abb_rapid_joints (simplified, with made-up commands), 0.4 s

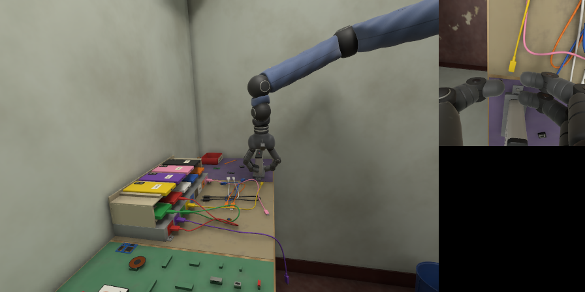R joints 92 44 -113 94 -72 -7 121, 790 -364 865, 4 -13 -99, 95 32 0, 19, tips 0 -22 159, 15 20 160, -15 20 160. Torso joints 786. Base. Camera 495 499 1200, 49 -84 -23, -87 -49 -5
MoveAbsJ [91.6,43.9,-113.5,94.2,-71.7,-7.1,121.3], v10, fine, tool0;
g_MoveTo 19.2;
Set_thumb [0.0,-21.6,159.0];
Set_index [15.2,20.2,160.0];
Set_middle [-15.2,20.0,159.8];
Set_torso [785.6];
Set_base [0.0,0.0,0.0];

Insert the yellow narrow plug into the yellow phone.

MoveAbsJ [89.3,43.0,-112.8,91.9,-71.2,-6.3,123.9], v80, fine, tool0;
g_MoveTo 14.8;
Set_thumb [0.0,-19.1,157.5];
Set_index [15.2,18.2,159.5];
Set_middle [-15.2,18.0,159.3];
